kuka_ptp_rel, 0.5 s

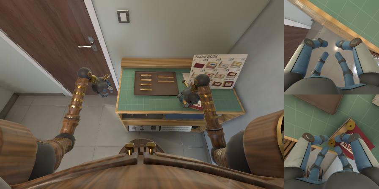R joints 99 24 -98 121 27 -115 125, 481 -361 48, 0 0 -100, -40 -92 0, 36, tips 0 -28 179, 28 0 179, 0 28 179, -30 0 180. L joints 73 26 -78 107 39 -99 90, 612 281 34, 14 -25 -96, -29 -94 20, 40, tips 0 30 179, 30 0 179, 0 -29 179, -30 0 179. Torso joints 441. Base. Camera 101 -2 849, 50 -1 -87, -3 -100 0

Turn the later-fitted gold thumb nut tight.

R: PTP_REL {A1 -6.52, A2 9.60, A3 2.15, A4 3.24, A5 11.01, A6 0.06, A7 10.91}
R: SET_index({index_x -0.7, index_y 0.0, index_z 1.1})
R: SET_ring({ring_x 0.7, ring_y -0.7, ring_z -0.4})
L: GRIP(40.5)
